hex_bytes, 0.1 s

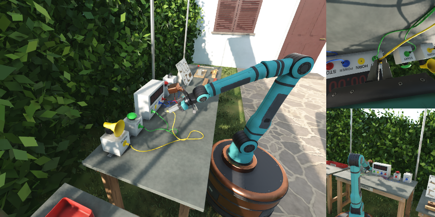R 58 525 857, -80 59 8, -10 0 -100, 10. Camera 618, 1 51 86, 100 -1 0

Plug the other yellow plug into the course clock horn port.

7D0700884889801861FED
